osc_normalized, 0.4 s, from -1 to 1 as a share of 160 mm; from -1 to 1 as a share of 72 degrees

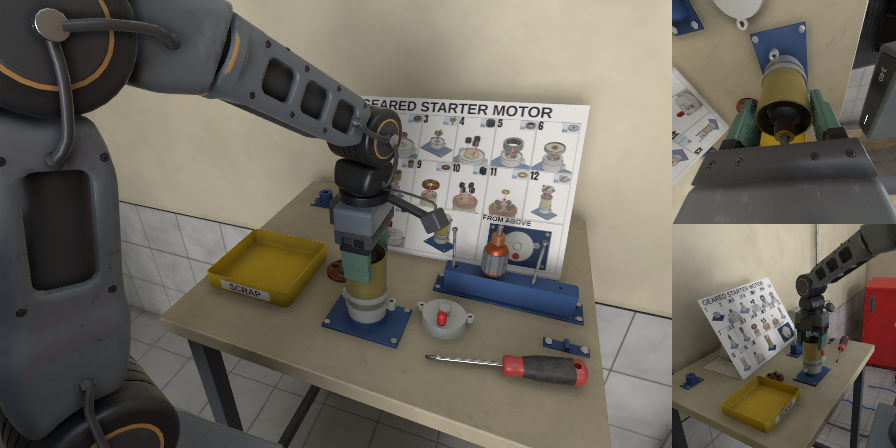R 401 -148 120, 0 0 -100, -100 8 0, 60. Base. Camera -63 -289 471, 80 32 -51, 34 -94 -6

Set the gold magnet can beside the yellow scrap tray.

[-0.001, 0.000, 0.069, 0.000, 0.000, 0.000, -0.06, 0.000, 0.000, 0.000]
